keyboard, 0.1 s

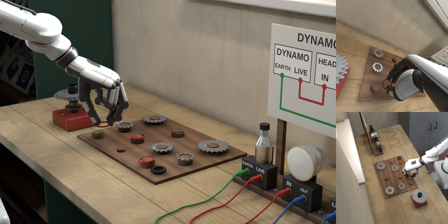R -183 504 1479, 4 100 3, 98 -5 18, 16, tips 21 48 176, 33 84 177, 8 85 177, -14 61 79, -31 59 73. Camera 581, 0 31 95, 100 1 0

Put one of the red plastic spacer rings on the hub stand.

> a8 r16 w10 i2 e1 l2 x15 thumb 0 2 0 index 0 -2 1 middle 0 -1 0
